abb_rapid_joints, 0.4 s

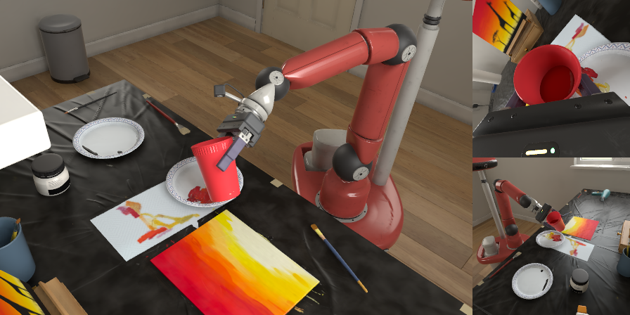R joints 75 -10 12 112 54 29 158, 372 -400 856, 69 -54 -47, -71 -43 -56, 80. Torso joints 182. Camera 1085 -373 1445, -78 2 -63, -1 100 4
MoveAbsJ [74.8,-9.9,12.1,111.8,53.9,28.7,158.4], vmax, fine, tool0;
g_MoveTo 80.1;
Set_torso [181.9];

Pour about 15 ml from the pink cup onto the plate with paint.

MoveAbsJ [74.7,-10.1,11.8,112.1,54.3,28.9,158.2], vmax, fine, tool0;
g_MoveTo 76.5;
